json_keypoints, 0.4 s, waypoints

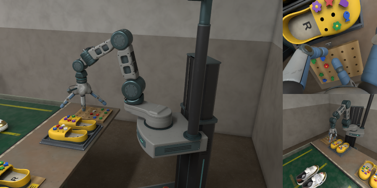R 439 -270 89, 0 0 -100, -6 -100 0, 19, tips 0 -19 158, 123 0 138, 0 19 157, -124 0 138. Base. Camera 451 1114 722, -24 -90 -37, -97 25 2
{"arm": {"points": [438.7, -270.7, 208.5, 439.7, -250.9, 88.6, 437.6, -289.7, 88.5], "thumb": [0.0, -18.9, 157.5], "index": [123.4, 0.0, 138.2], "middle": [0.0, 19.0, 157.3], "ring": [-123.8, 0.0, 138.0]}, "base": [0.0, 0.0, 0.000]}

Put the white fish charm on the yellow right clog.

{"arm": {"points": [384.7, -359.4, 198.5, 381.5, -340.5, 78.5, 388.0, -378.9, 78.6], "thumb": [0.0, -18.4, 157.6], "index": [123.3, 0.0, 138.5], "middle": [0.0, 18.9, 157.5], "ring": [-124.3, 0.0, 137.5]}}
